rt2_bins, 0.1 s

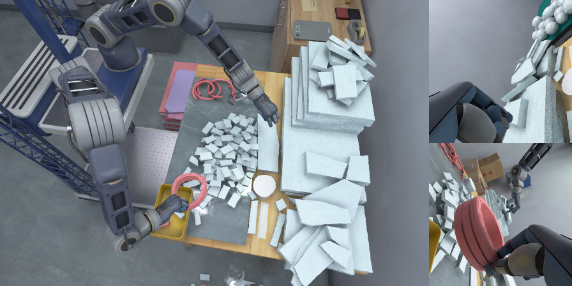R 593 -423 171, 51 20 -84, 41 80 44, 0, tips 11 33 106, 15 46 106, 5 37 55, -9 35 48. L 850 -84 215, 42 -17 -89, -58 70 -41, 0, tips 18 -37 68, 15 -40 104, 5 -37 62, -8 -34 55. Camera 742 -608 972, -10 48 -87, 99 16 -2

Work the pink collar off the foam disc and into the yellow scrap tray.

0 116 122 127 130 129 126 255 128 128 128 128 128 128 128 128 128 128 128 128 128 128 128 128 128 128 255 128 128 128 128 128 128 128 128 128 128 128 128
